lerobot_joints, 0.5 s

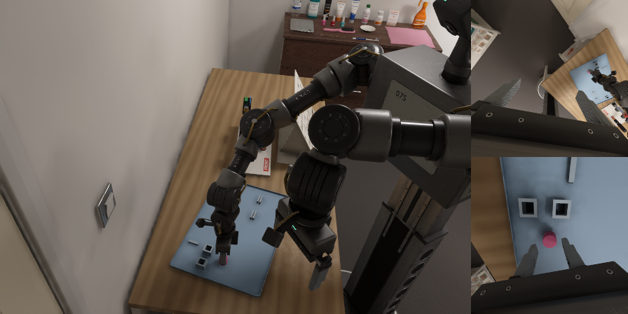R joints 64 12 -106 48 -57 -5 -20, 565 -195 835, 0 0 -100, -53 -85 0, 48. L joints 126 9 -127 72 -74 43 147, 609 177 1338, 0 0 -100, 0 -100 0, 110. Torso joints 937. Base. Camera 929 482 1952, -37 -65 -66, -89 46 5
{"right_j1.pos": 63.8, "right_j2.pos": 11.7, "right_j3.pos": -106.2, "right_j4.pos": 47.7, "right_j5.pos": -57.2, "right_j6.pos": -5.1, "right_j7.pos": -19.9, "right_grip.pos": 43, "left_j1.pos": 126.2, "left_j2.pos": 9.3, "left_j3.pos": -127.1, "left_j4.pos": 71.7, "left_j5.pos": -73.6, "left_j6.pos": 43.0, "left_j7.pos": 146.7, "left_grip.pos": 100, "t1.pos": 937.1, "forward.pos": 0.0, "left.pos": 0.0, "turn_left.pos": 0.0}

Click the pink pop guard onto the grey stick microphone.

{"right_j1.pos": 60.6, "right_j2.pos": 7.5, "right_j3.pos": -108.4, "right_j4.pos": 36.7, "right_j5.pos": -53.8, "right_j6.pos": -1.1, "right_j7.pos": -24.4, "right_grip.pos": 43, "left_j1.pos": 126.2, "left_j2.pos": 9.4, "left_j3.pos": -127.1, "left_j4.pos": 71.8, "left_j5.pos": -73.6, "left_j6.pos": 43.0, "left_j7.pos": 146.7, "left_grip.pos": 100, "t1.pos": 937.1, "forward.pos": 0.0, "left.pos": -0.2, "turn_left.pos": 0.0}
